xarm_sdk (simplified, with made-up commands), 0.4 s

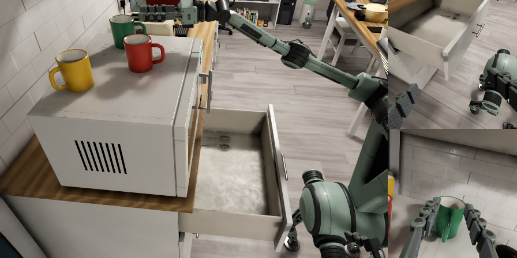R 928 -172 1311, 99 17 -2, 17 -99 0, 46. L 367 340 920, 35 -71 -61, -80 -57 20, 116. Camera 684 713 1631, 7 -74 -67, -99 -11 1
right.set_servo_cartesian([928.5, -172.3, 1310.8, 177.8, -89.0, 12.1])
right.set_gripper_position(340)
left.set_servo_cartesian([367.1, 340.5, 919.6, 162.0, -50.0, -40.7])
left.set_gripper_position(850)

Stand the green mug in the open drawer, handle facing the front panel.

right.set_servo_cartesian([930.9, -171.2, 1295.2, 177.9, -89.0, 11.2])
